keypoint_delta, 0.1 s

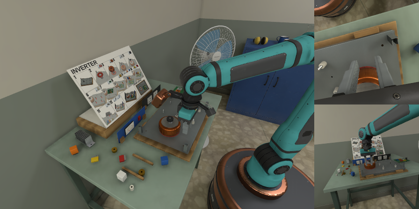R 121 466 481, 0 100 1, -51 1 -86, 30. Base. Camera 1385, -1 58 82, 100 1 0

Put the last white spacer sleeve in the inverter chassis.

R433507441500500498500499498 B500500500
